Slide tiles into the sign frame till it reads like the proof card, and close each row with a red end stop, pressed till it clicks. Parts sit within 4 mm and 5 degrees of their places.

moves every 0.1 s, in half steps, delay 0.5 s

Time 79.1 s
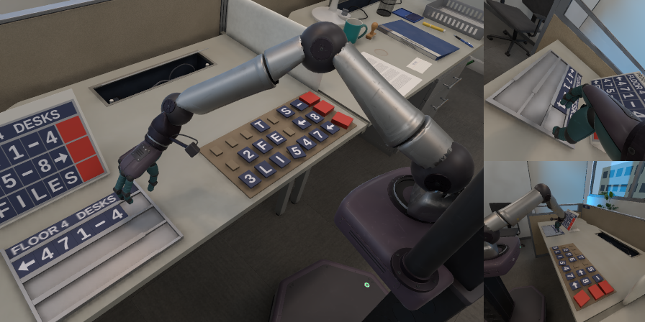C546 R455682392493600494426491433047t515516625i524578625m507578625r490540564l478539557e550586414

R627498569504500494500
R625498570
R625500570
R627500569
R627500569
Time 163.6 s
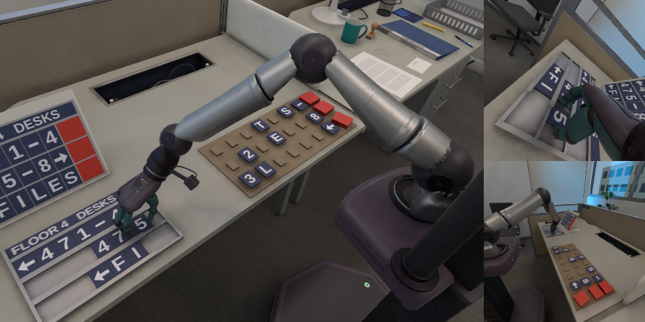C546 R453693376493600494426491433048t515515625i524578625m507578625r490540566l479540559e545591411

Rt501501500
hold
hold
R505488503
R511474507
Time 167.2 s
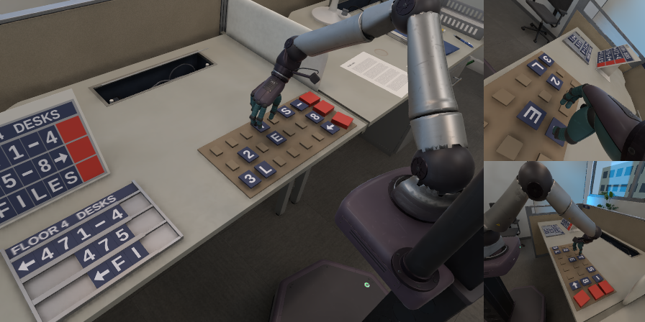C546 R539682473500600500429500429048t515515625i524578625m507578625r490540566l479540559e605576446

R586500593
R573504579
R559508563
R542512543
R526516527
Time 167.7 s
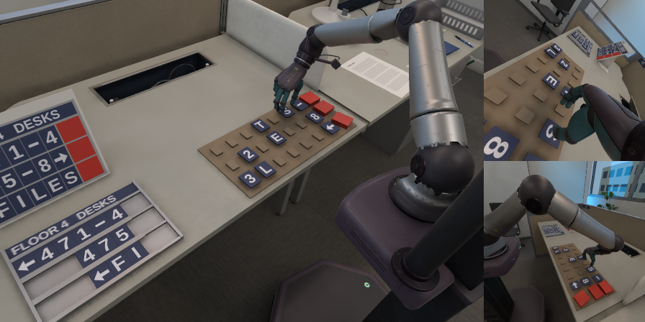C546 R559682496499600500430499429048t515515625i524578625m507578625r490540566l479540559e613584452

R513516515502498499500
R506516504
R500510500
hold
hold
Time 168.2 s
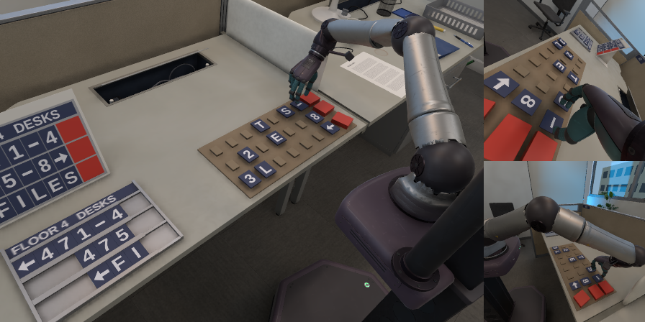C546 R572683510499600499430499429048t515515625i524578625m507578625r490540566l479540559e616596457

hold
hold
hold
hold
R499500496
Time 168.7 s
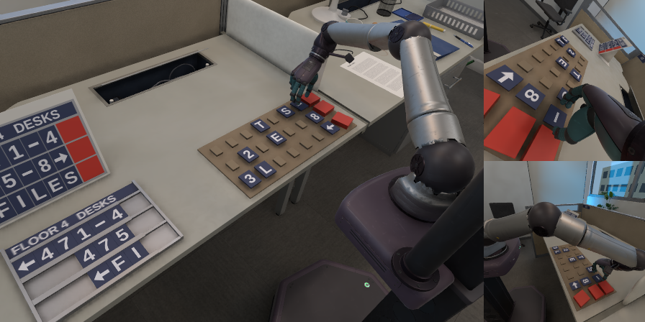C546 R573686512500600500430500428048t515515625i524578625m507578625r490540566l479540559e616599458

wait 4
R496504493497502503500
R491512491493504504500
R492518490494504506500
R496518493495504504500
R499510496497502503500
hold
hold
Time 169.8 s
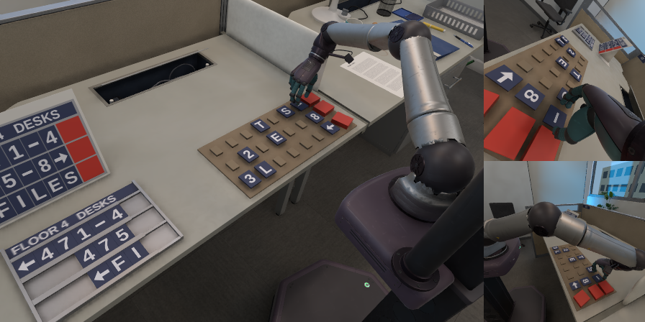C546 R573686512499600500430499428048t515515625i524578625m507578625r490540566l479540559e616599458

hold
R506500504
R511502507
R514502510
R511500507
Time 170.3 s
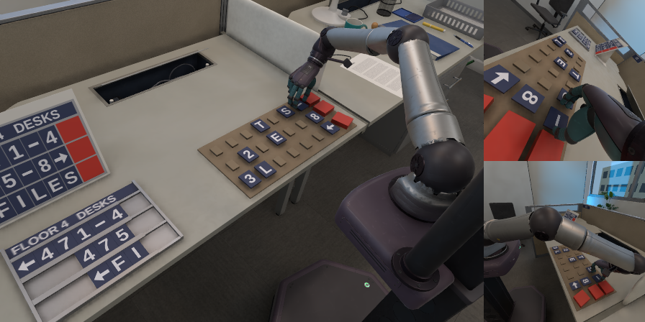C546 R571689510496600496429495430048t515515625i524578625m507578625r490540566l479540559e617603459

hold
hold
hold
R499500496503500497500
R496502495507500496500
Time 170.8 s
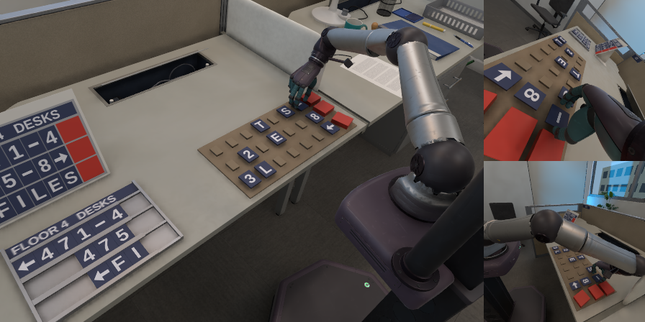C546 R573690512496600496429494430047t515516625i524578625m507578625r490540566l479540559e617604459

R496506493506500494500t499500500
R496510493507500496500
R496512495503500497500
R499512496
hold
hold
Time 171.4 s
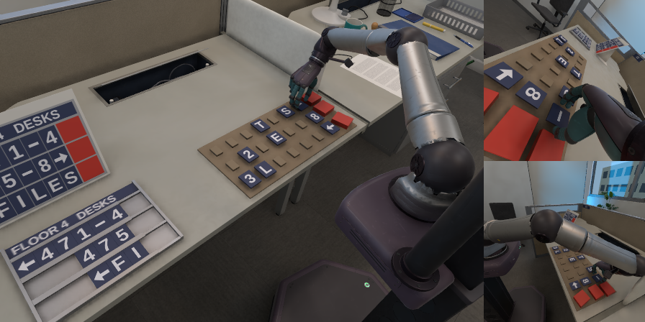C546 R573690512497600497429496430047t516516625i524578625m507578625r490540566l479540559e617604459

hold
hold
Rt500505500i500495500m500495500
R500500500
Rt500501500i500498500m500499500
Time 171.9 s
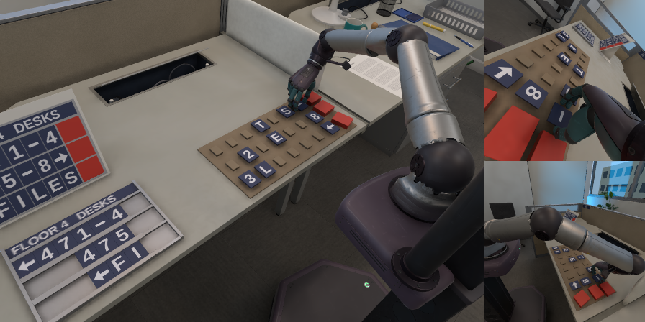C546 R572693511500600500429500430047t515516625i524578625m507578625r490540566l479540559e616603459

Rt501510498i499496499m499496499r500500499
Rt502522495i499491498m499491497r500500497l500500498
Rt503531491i499486497m499486496
Rt502527492r500500497l501500497
Rt502526493i499486497m500486496r500500497
R501492497t501524494m500487497l501501498
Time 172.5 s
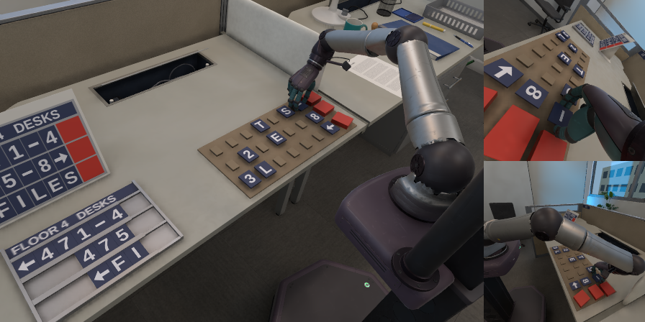C546 R572693511500600500429500430042t515518625i524575625m507575625r490540566l479540559e616603459

R501480497t501521495i499488498m500488497r500500497l500500498
R492466488t501518496i499491499m499491498l500500498
R478456472t501515497i499493499m499493498r500501497l500500498
R458456449t501512498i499494499m500494498r500501497l500501498
R440462429t501510498i499495499m500495498l500501498
R424472412t500509498r500501498l500501498
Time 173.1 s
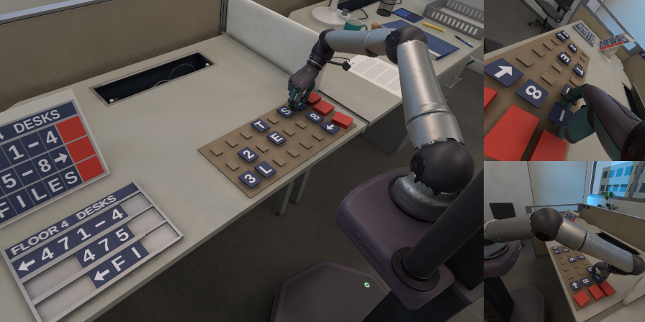C546 R572693511500600500429500430038t515521624i524574625m507574625r490540562l479540556e616603459

R416484401t500511498m500495499
R411492397500502500500t501515498i500493499m500493499r500502499l500501499e468442468
R410496395t502520496i499491498m500491498
R409498393t502521495i499490498m500490497
R411498393t501518496i499491498
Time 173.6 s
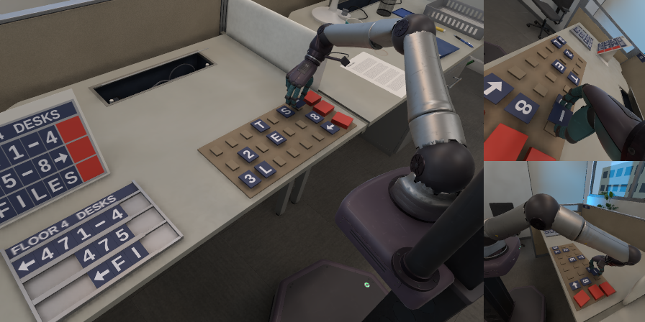C546 R567685505500600500429500430039t515520624i524574625m506574625r490541558l478541552e616593456

R412498394t501516497i499492499m499492498
R410496395t501515497
R410496395t501514497i499493499m499493498
R410498395i500493499
R410498395501502502500t501513498
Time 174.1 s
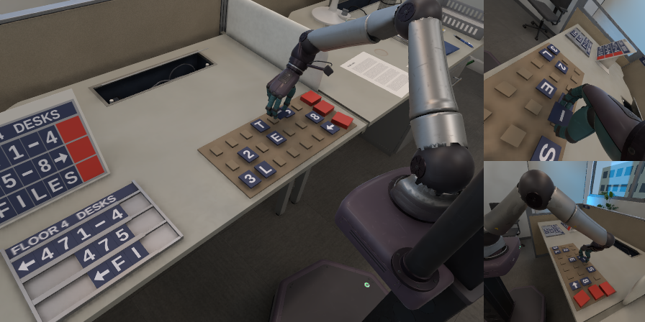C546 R548683484500600500428500430039t514520624i523574625m507574625r490542556l478542551e610581449

R412498394i500494499
R412498394e440488472
R412498394m500494499
R412498394500502500500
R412498394
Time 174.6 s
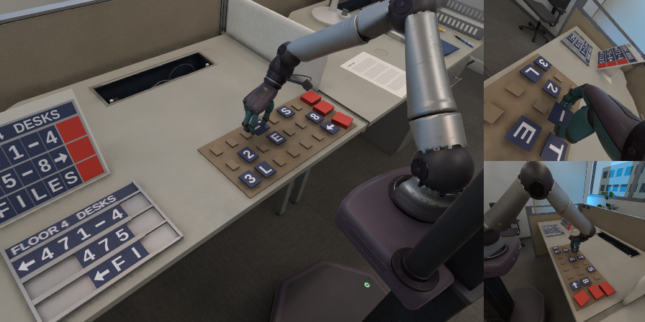C546 R529683462500600500428500431039t514520624i523574625m506574625r490543556l478542551e601575444

R410496395t501512498
R410498395
R411498397t501511498i499495499
R413498396m500494498
R413498396
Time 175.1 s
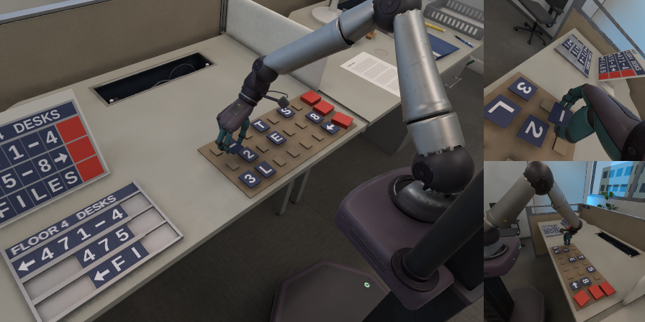C546 R510683439500600500427500431039t514520624i524574625m506574625r490543556l478542551e589573438

R412498394
R412498394501502502500t501513497i500494499e425514439
R412496394t501514497m500494498e425516432
R413498398i500493499m500493498e428520431
R416498401t501516497i499492499m500492498e433524432
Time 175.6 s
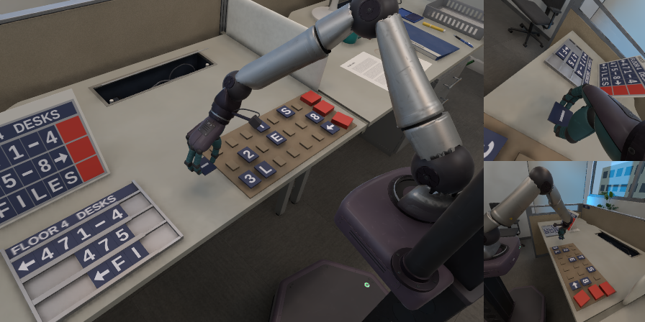C546 R490683417501600500427500432040t514520624i523574625m506574625r490543556l478542551e574574430

R427502413t501517497
R439508425
R456516445
R471526463t501515497
R484528478
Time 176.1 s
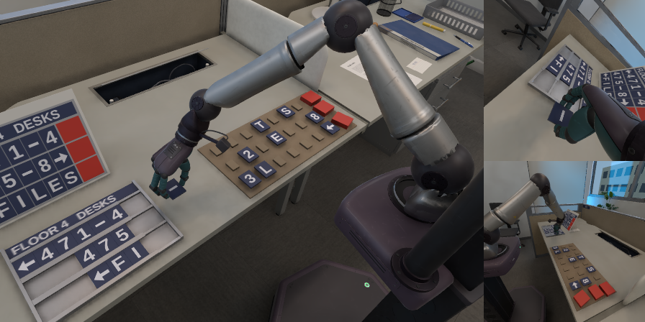C546 R471683395500600500426500432039t515520624i524574625m507574625r490543556l478542551e558577417

R495524491t501513498i499493499m500493499
R501516496t501512498i499494499
Rm499494498
R502502499t501511498
Ri500495499
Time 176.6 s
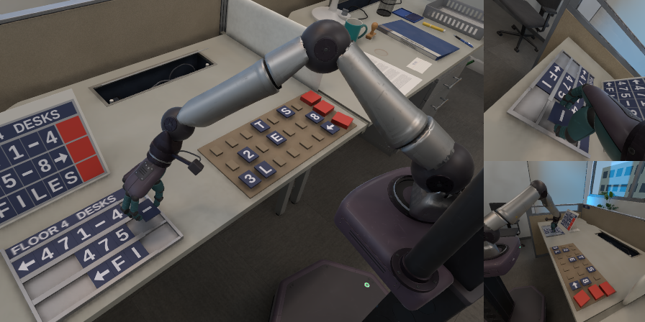C546 R458686380500600500426500432039t515520624i523574626m507574625r490543556l478542551e548582407

hold
R502498499500502500500t501513498i500494499m500494499
Rt501514498i500493499
Rt501515497m500493498
R504498499m500493498
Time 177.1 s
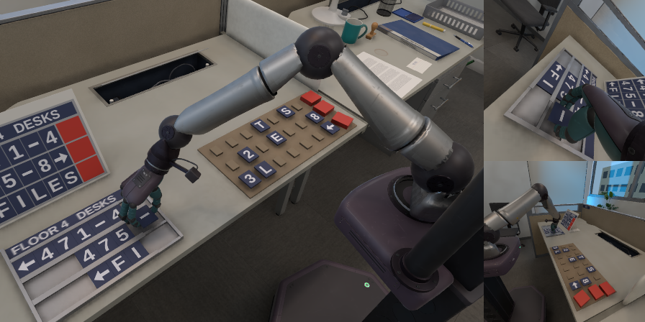C546 R457690379500600500426500432039t515520624i523574626m506574625r490543556l478542551e546585407

R506508498500498500500t500513497
R507518496
R507524496500496500500
R505520496
R502512499t501514498
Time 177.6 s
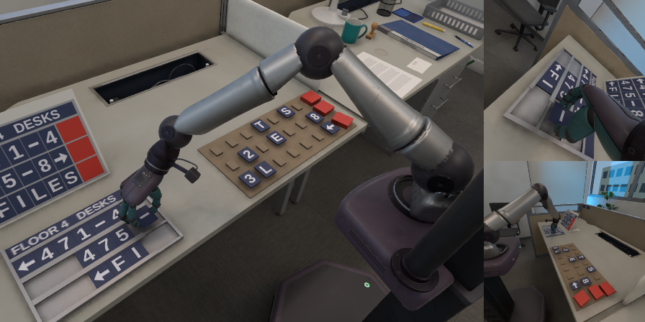C546 R457690379500600500426500433039t515520624i524574625m506574625r490543556l478542551e546585407

R501506502t502515497
R499500504
R499500504
hold
hold
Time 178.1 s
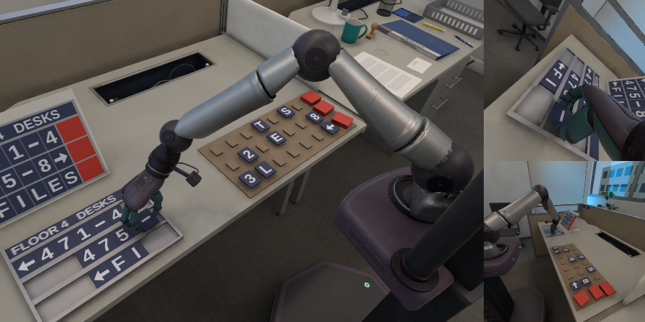C546 R458693379500600500427500432039t514520624i524574625m506574625r490543556l478542551e545587408

hold
R502498499t500507499i499496499m500496499
Rt499500500i500499500m500499500
R501496497t500498500i500502500m500502500
Rt500497500i500504500m500504500
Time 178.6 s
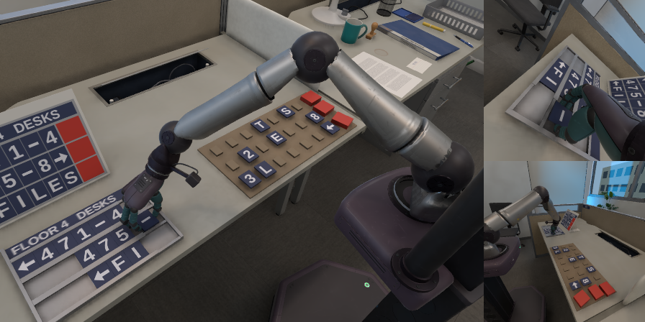C546 R458694379500600500427500432039t515520624i524574625m506574625r490543556l478542551e545588408

hold
hold
Rt500499500r500499502l501498502
Rr500498506l500499503
Rr500500505l501498506
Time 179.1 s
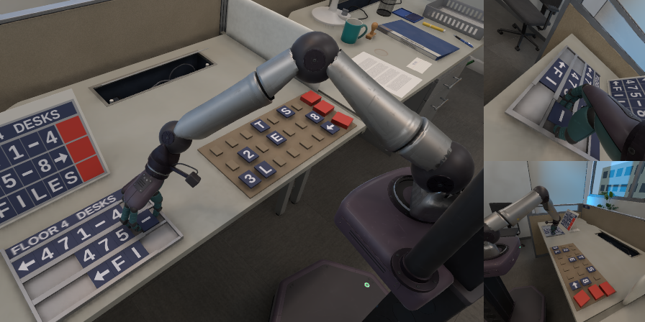C546 R458694379500600500427500432043t515517624i524575625m507575625r490543556l478542551e545588408

Rr500499503l500499503
Rr500500502
Rr500500502l500500502
R504498501r500500502
Rr500500502
Rr500500502l500500502
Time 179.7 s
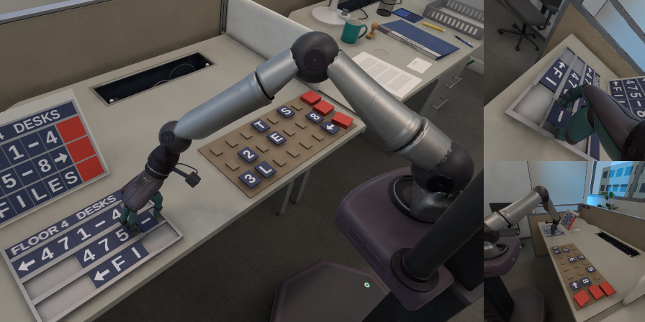C546 R457694379500600500427500432047t515516624i524578625m507578625r490541561l478540554e545588408

Rr500500502
hold
Rt500498500r500499501
hold
R499496496497502503500
R492496490492502509500
R481494481488504515500
R469494470486502515500
R459494461487500513500
R453496455492500509500t500501500
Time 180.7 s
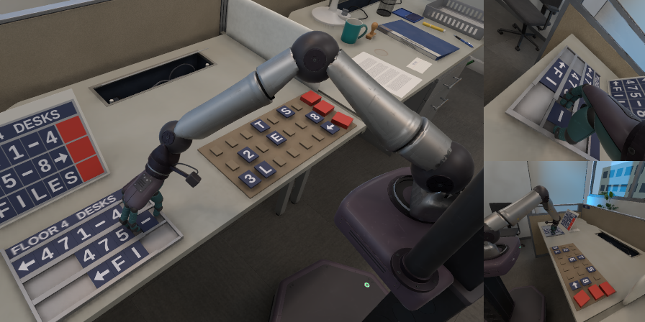C546 R458694379500600500427500432047t515517624i524578625m507578625r490540566l478540559e545588408

R456498456
R465498463
R477498476
hold
hold
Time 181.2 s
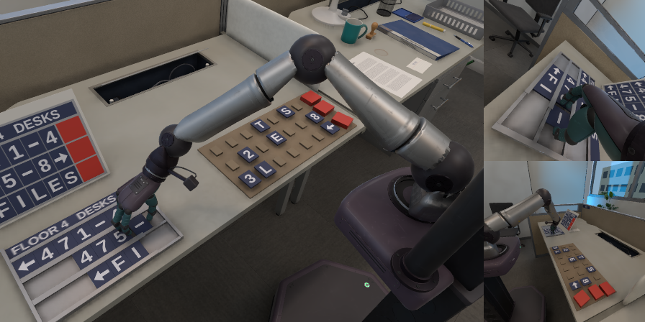C546 R453693375492599493426489433048t515515624i524578625m507578625r490540566l478540559e545592412

hold
hold
R505486503
R511474507
R523454520
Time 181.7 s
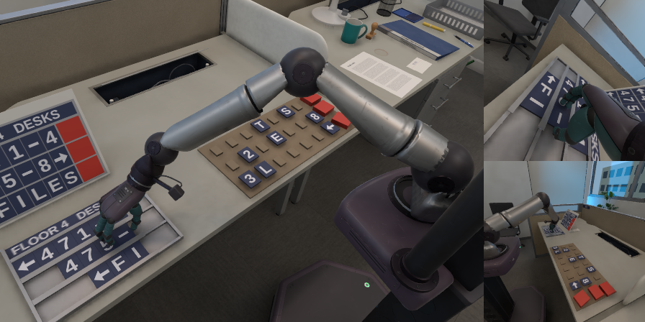C546 R445693368491599491427487433048t515515624i524578625m507578625r490540566l478540559e541596407

R541444535502500499500
R563446555503500497500
R580456570503500495500e557434538
R593474583504500494500
R601486588504500494500
R604494590504500494500
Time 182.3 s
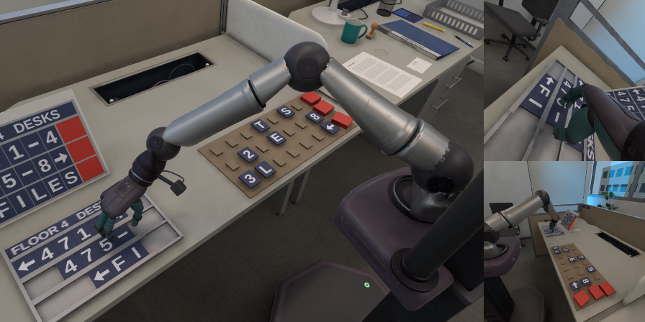C546 R447688370490599491427487433048t515515624i524578625m507578625r490540566l478540559e542593408

R604498592504500494500
R604498592504498494500
R604500592504498494500
R604498592504498494500
R604498592504500492500
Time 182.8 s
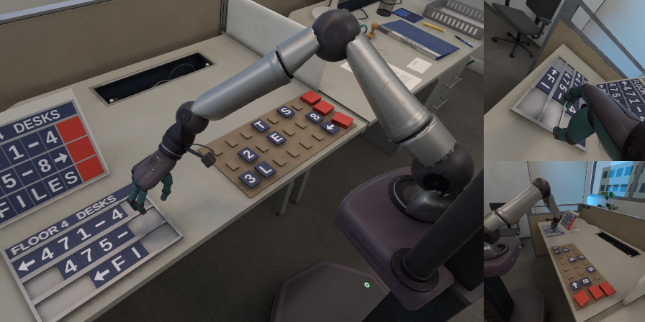C546 R464682386493600494426491433048t515515624i524578625m507578625r490540566l478540559e555580417

R604498592504500494500e570474525
R604500592504500494500
R604500592
R604498592
R604498592
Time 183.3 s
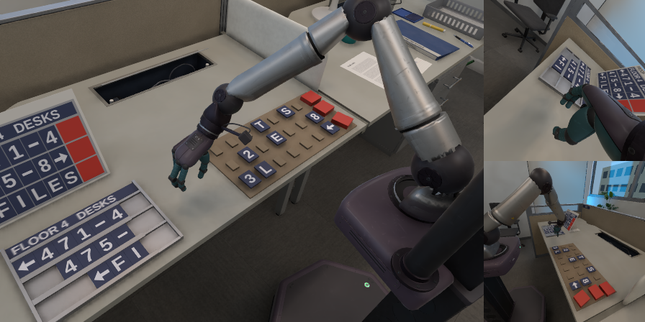C546 R486682405496600498426496432048t515515624i524578625m507578625r490540566l478540559e571574428

R604498592
R604500592
R605500593
R605500593e562498515
R607500593e559500512
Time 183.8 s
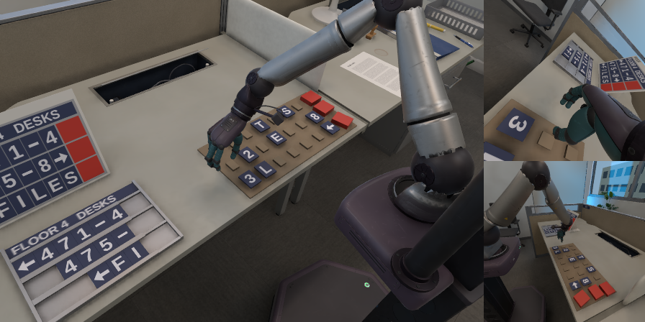C546 R508682425499600500426499433048t515515624i524578625m507578625r490540566l478540559e587569434

R605498593e557502513
R604498592
R604500592
R604500592
R604500592
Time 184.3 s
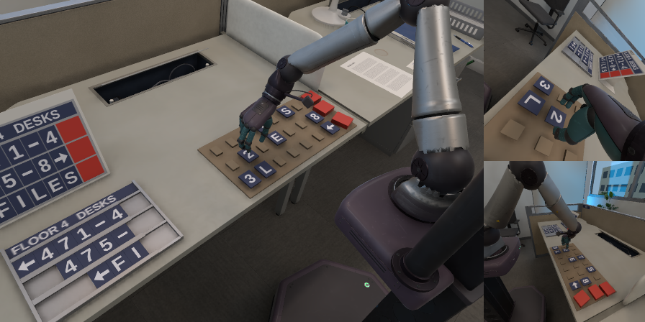C546 R530682445499600500426499433048t515515624i524578625m507578625r490540566l478540559e603568439

R604498592
R604500592
R604500592
R601500588
R593502583
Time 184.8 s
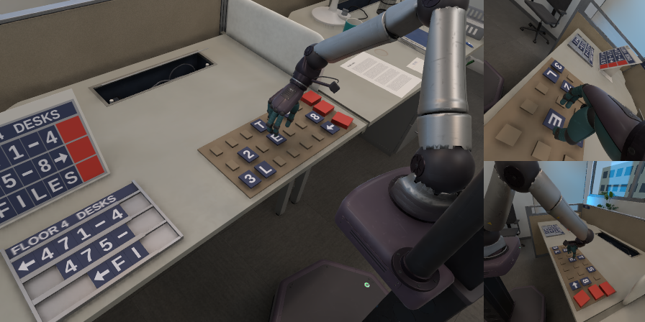C546 R552682465499600500426499432048t515515624i524578625m507578625r490540566l478540559e616570442

R580504570
R565508556
R544512538
R527516523
R514516510
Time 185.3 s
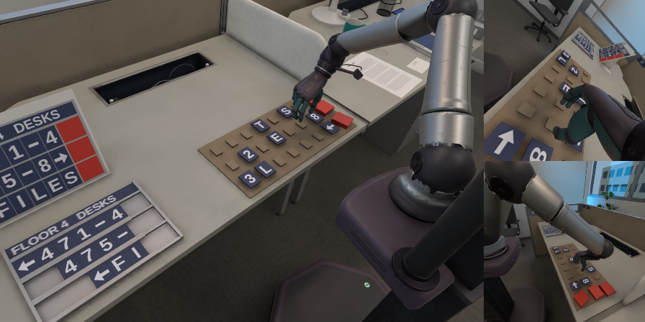C546 R573682485499600500426499433048t515515624i524578625m507578625r490540566l478540559e626575446

R506516504
R502510499
hold
hold
hold
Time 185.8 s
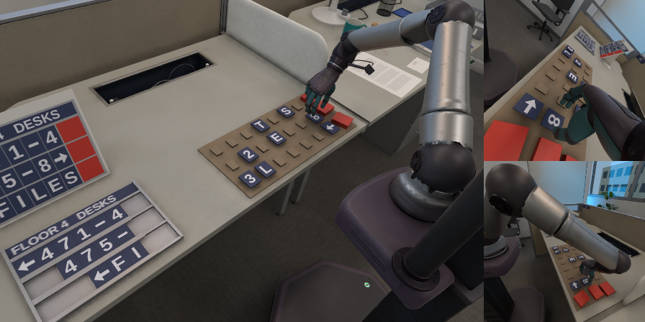C546 R584684495499600500426499432048t515515624i524578625m507578625r490540566l478540559e630582450

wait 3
R499500498
hold
hold
R497512499
R497524499500502500500
R497532499
R500530500
R500522500
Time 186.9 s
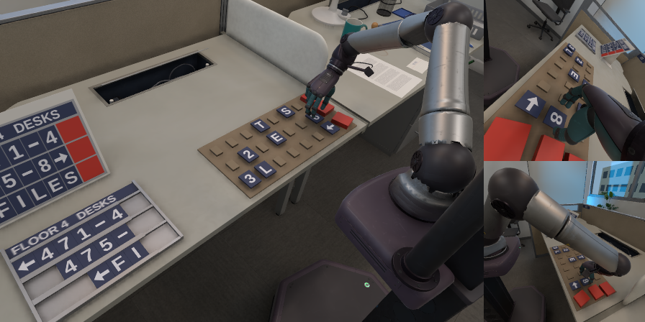C546 R585686495500600500426499432048t515515624i524578625m507578625r490540566l478540559e630584450

R499514498
R499508498
hold
hold
hold
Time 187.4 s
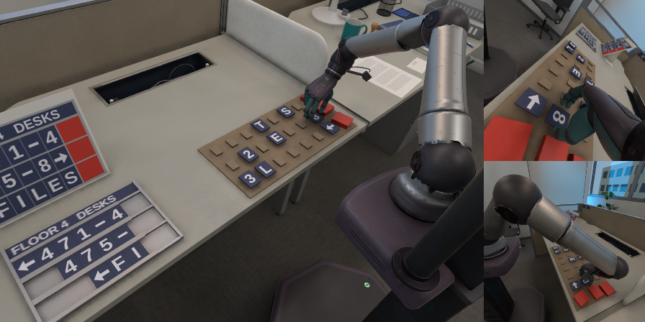C546 R584691495500600500426499433048t515515624i524578625m507578625r490540566l478540559e630586452

Rt500505500i500495500m500495500
hold
R502496499m500495500
Rt500506499m500498499
Rt501520496i499492499m499492498r500500498l501500498
Rt503532490i498485496m499487495r500500497
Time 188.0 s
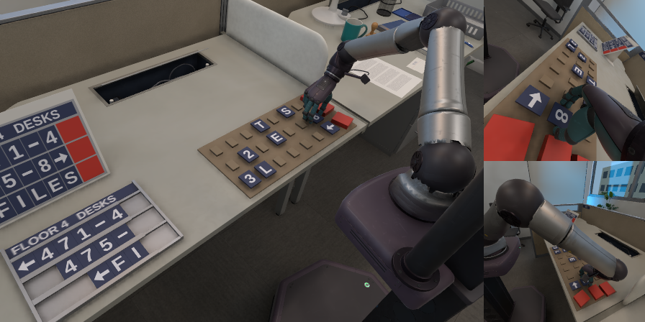C546 R584693495500600500426499433048t515515624i524578625m507578625r490540566l478540559e630588453

Rt503530491m499486495l501501497
Rt502527492i498484496m500485495r500500497
R500496500t502525493i499485497m500486496r500500497l500500498
R502486499t502522495i499488498m500489497r500500497l500500498
R499474496t501519496i499490498m500490498r500500497l500500498
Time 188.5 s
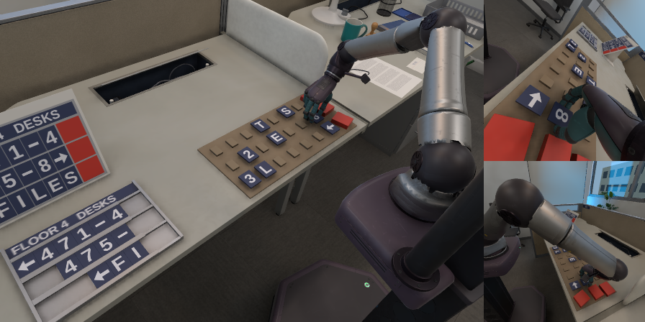C546 R585693495500600500426499433040t515519624i524574625m507574625r490540566l478540559e630588453

R484462482t501516497i499491499m500492499r500500497l500501498e486466484
R463456464t501513498i499493499m500493499l500501498e480454477
R436460441t501511498i500494499m499494498r500501498l500501498e472448473
R417468422t501510498i500495499m499495498l500501498
R404480410t501509499m500496499r499501499
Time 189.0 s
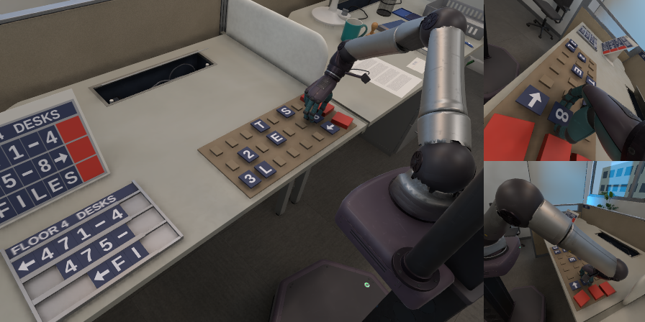C546 R585692496500600500426499433038t515520624i524574625m507574625r490540561l479540555e630588452

R398490403t501511498r499501499
R393494401t501515498i499493499m500493499
R392498399t501516497m499493498r500501499
R393498401t501516497i499492499m499492498r500502499
R393498401t501515497
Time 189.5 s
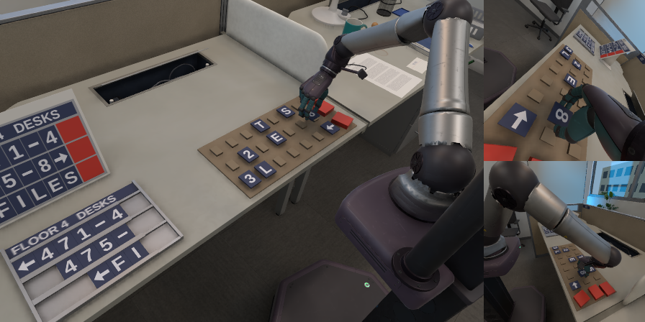C546 R576684488500600500426500433040t515519624i524574625m506574625r491541558l478542552e626579448

R393498401t501514497m500493498
R394498398t501513498i499493499
R395498400t501512498i499494499m500494499
R395496400500498500500t501511498m500495499e429492482
R393498401e423496479
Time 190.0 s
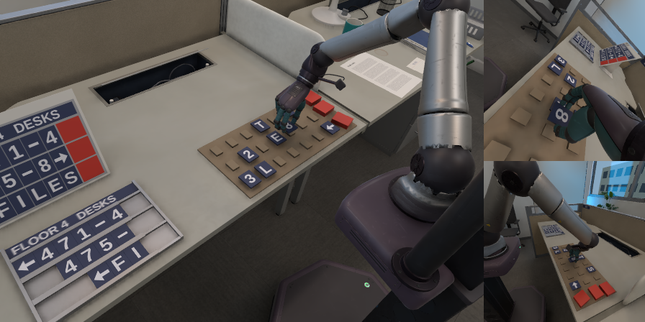C546 R553683467500600500426500433039t515520624i524574625m506574625r490542556l478542551e617572444

R393498401e421498478
R395498400
R395498400
R395498400t500511498
R395498400
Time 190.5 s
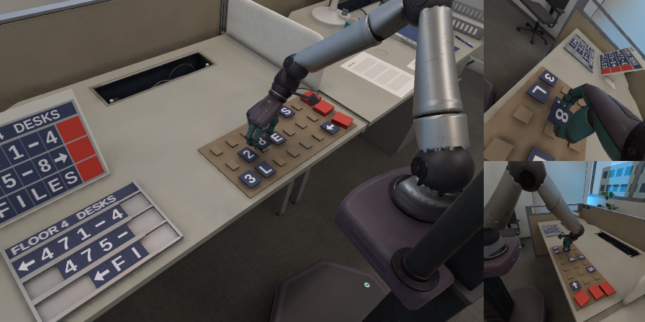C546 R531683447500600500426500433040t515519624i524574626m506574626r490543556l478542551e605569441

R394496403
R395498400
R395498400
R396498402e413518441
R396496402
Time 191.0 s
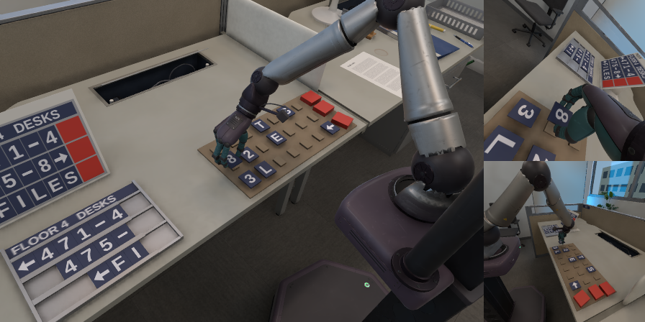C546 R508683425501600500426500432040t515519624i524574626m506574626r490543556l478542551e587570435

R396498402
R399498405
R405500412
R420506424
R437514439
